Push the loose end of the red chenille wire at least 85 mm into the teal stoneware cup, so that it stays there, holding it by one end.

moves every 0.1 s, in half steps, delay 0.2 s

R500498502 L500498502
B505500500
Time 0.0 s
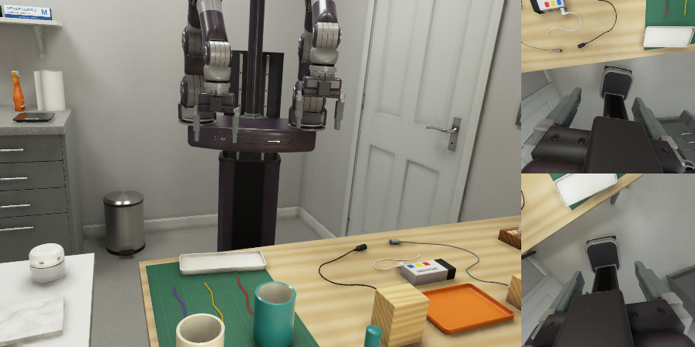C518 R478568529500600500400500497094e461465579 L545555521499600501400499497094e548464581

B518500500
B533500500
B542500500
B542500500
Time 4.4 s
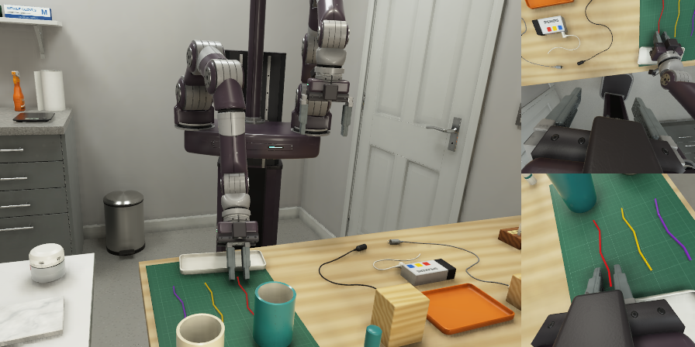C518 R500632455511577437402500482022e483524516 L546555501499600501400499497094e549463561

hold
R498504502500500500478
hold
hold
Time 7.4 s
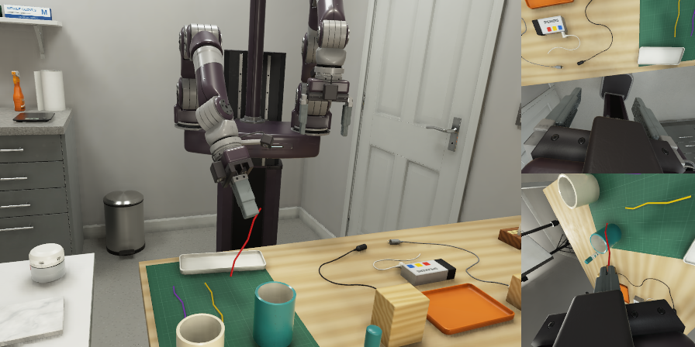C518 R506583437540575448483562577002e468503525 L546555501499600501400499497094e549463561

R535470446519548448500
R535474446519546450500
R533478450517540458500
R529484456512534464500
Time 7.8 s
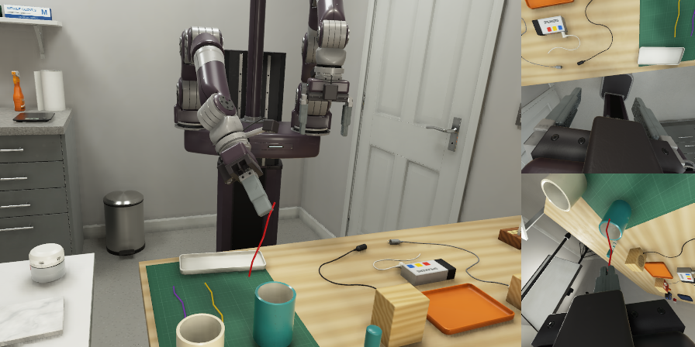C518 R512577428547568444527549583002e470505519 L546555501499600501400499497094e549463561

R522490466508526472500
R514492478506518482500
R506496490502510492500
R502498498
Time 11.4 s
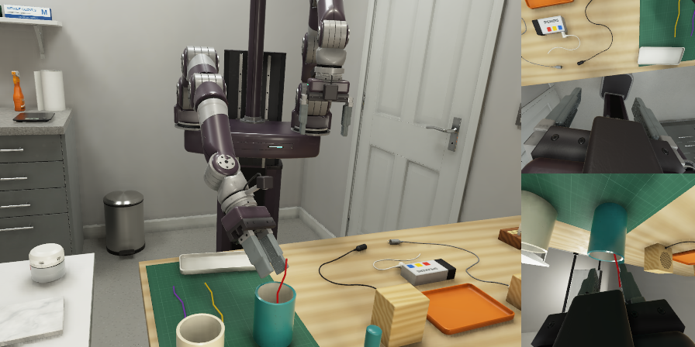C518 R518601415550560438562526574053e473532510 L546555500499600501400499497094e549463561

R467438544
R465438544
R469444540
R476454534
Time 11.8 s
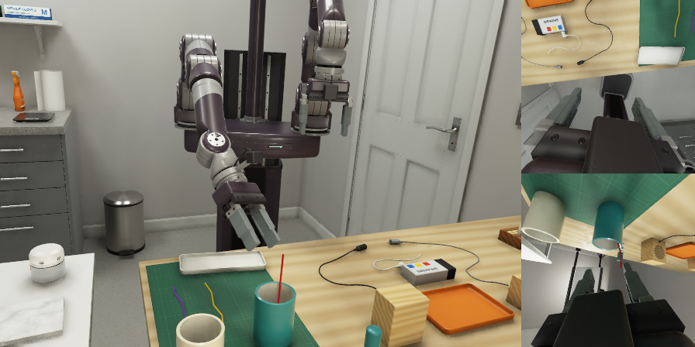C518 R512590423550560437562526574055e469522516 L546555501499600501400499497094e549463561

R486470522
R494486510
hold
hold
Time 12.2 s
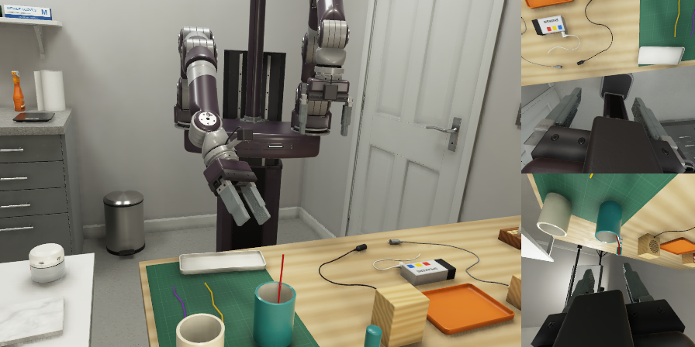C518 R507582428550560438562526574055e466512523 L546555501499600501400499497094e549463561

hold
hold
hold
hold
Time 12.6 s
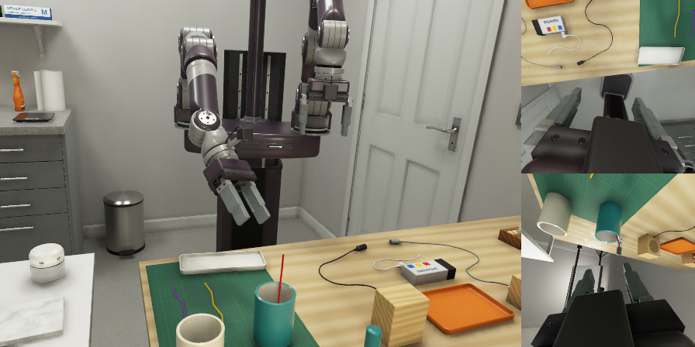C518 R507582428550560438562526574055e466512523 L546555501499600501400499497094e549463561

hold
hold
hold
hold
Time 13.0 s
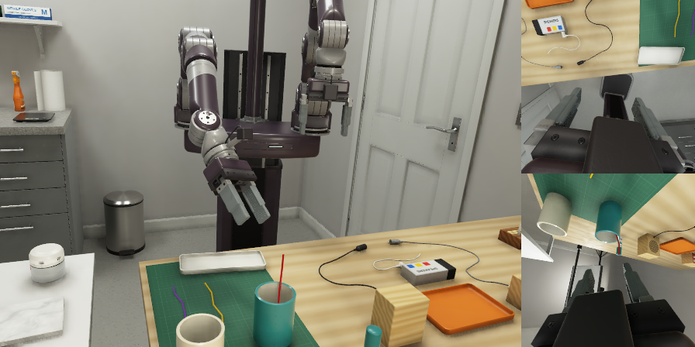C518 R507582428550560438562526575055e466511523 L546555501499600501400499497094e549463561

hold
hold
hold
hold
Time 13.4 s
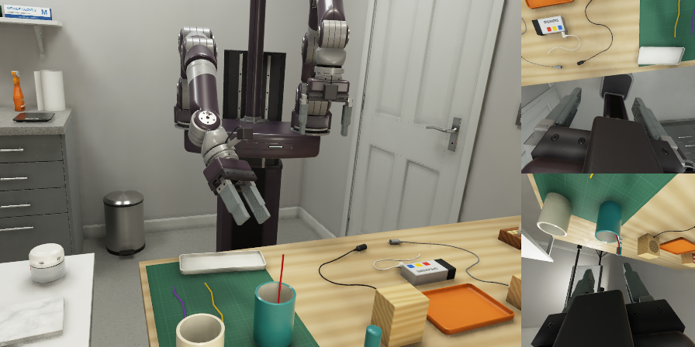C518 R507582428550560438562526575055e466511523 L546555501499600501400499497094e549463561

done
